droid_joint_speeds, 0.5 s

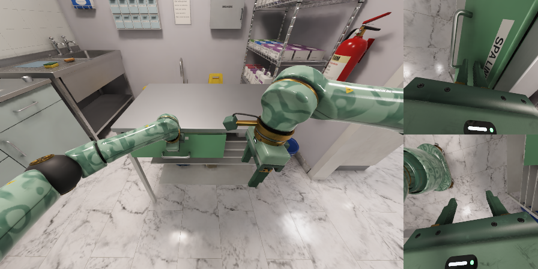R joints 116 42 -87 123 -112 106 -42, 440 -128 919, 1 11 -99, 100 0 1, 66. L joints 85 22 -77 79 71 -87 -8, 694 116 765, 49 -1 -87, 87 0 49, 12. Torso joints 181. Base. Head 0 40. Camera 225 0 1222, 77 0 -64, 0 -100 0

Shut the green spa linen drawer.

[0.00, 0.00, 0.00, 0.00, 0.00, 0.00, 0.00, 0.40, 0.01, -0.04, 0.01, -0.09, -0.01, 0.04, -0.06, 0.88, 0.000, 0.000, 0.000, 0.000, 0.00, 0.00]
